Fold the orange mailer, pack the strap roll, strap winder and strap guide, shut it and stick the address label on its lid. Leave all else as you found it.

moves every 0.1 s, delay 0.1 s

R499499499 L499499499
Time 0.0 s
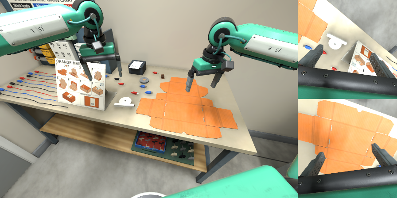C544 R555582349500600499402500478110e635540306 L455571357500600500402500479110e383528299

B501499496
B502496485
B503493470
B505489456
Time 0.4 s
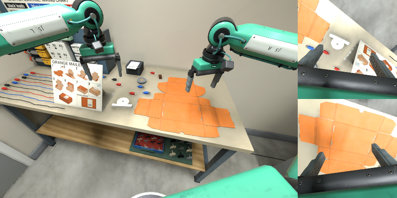C544 R555582350500600499402500478110e635540308 L455571358500600500402500479110e383528297

B506486444
B507484436
B507483432
L500499498 B507483431
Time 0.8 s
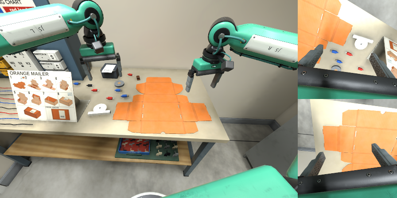C544 R555582349500600499402500478110e636540306 L455571357500600500402500479110e383528298

B507484433
B507485438
B506487448
B504490459
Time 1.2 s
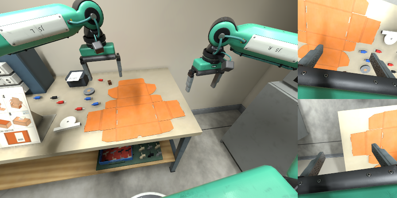C544 R555582349500600499402499478110e635540306 L455571357500600500402500479110e383528298

B503494473
B502497488
hold
hold
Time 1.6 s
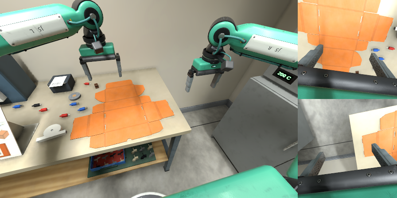C544 R554582349500600499402500478110e635540306 L455571357500600500402500479110e383528298

hold
hold
hold
hold
